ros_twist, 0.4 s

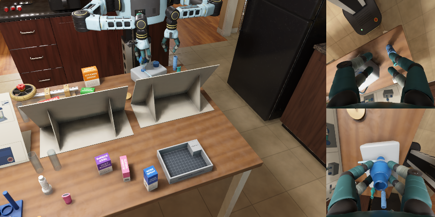R 412 -132 1016, 1 2 -100, -99 -15 -1, 28, tips 19 -22 131, 19 22 131, -19 23 131, -19 -23 131. L 341 77 1011, 0 0 -100, 52 86 0, 34, tips 19 25 131, 19 -25 131, -19 -25 131, -19 25 130. Base. Camera 1576 -543 1731, -68 32 -66, 40 91 3

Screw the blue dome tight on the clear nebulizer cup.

right_twist: {linear: {x: 0.001, y: 0.000, z: -0.001}, angular: {x: 0.03, y: 0.05, z: -2.03}}
right_gripper: {position: 0.013}
right_thumb: {thumb_x: 0.000, thumb_y: 0.000, thumb_z: 0.000}
right_index: {index_x: 0.000, index_y: 0.000, index_z: 0.000}
right_middle: {middle_x: 0.000, middle_y: 0.000, middle_z: 0.000}
right_ring: {ring_x: 0.000, ring_y: 0.000, ring_z: 0.000}
left_twist: {linear: {x: 0.000, y: 0.000, z: 0.000}, angular: {x: 0.00, y: 0.00, z: 0.00}}
left_gripper: {position: 0.034}
left_thumb: {thumb_x: 0.000, thumb_y: 0.000, thumb_z: 0.000}
left_index: {index_x: 0.000, index_y: 0.000, index_z: 0.000}
left_middle: {middle_x: 0.000, middle_y: 0.000, middle_z: 0.000}
left_ring: {ring_x: 0.000, ring_y: 0.000, ring_z: 0.000}
cmd_vel: {linear: {x: 0.000, y: 0.000}, angular: {z: 0.000}}
